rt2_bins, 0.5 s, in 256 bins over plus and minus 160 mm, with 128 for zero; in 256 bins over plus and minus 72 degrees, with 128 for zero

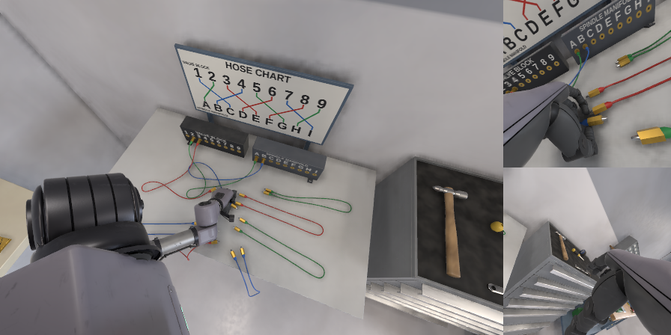R 406 -311 295, 48 -16 -86, 87 20 44, 96, tips 15 -12 123, 26 105 124, 5 106 125, -16 106 122, -40 102 103. L 248 357 -3, 9 -8 -99, -67 -74 0, 12, tips 16 -28 108, 23 -66 110, 5 -44 74, -11 -40 66, -27 -38 59. Base. Head 62 62. Camera 190 57 896, 22 41 -88, 88 -47 0

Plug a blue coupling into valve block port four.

0 128 128 128 128 128 128 0 128 128 128 128 128 128 128 128 128 128 128 128 128 128 128 128 128 128 128 128 128 248 128 125 128 128 134 128 128 128 128 128 128 128 128 128 128 128 128 128 128 128
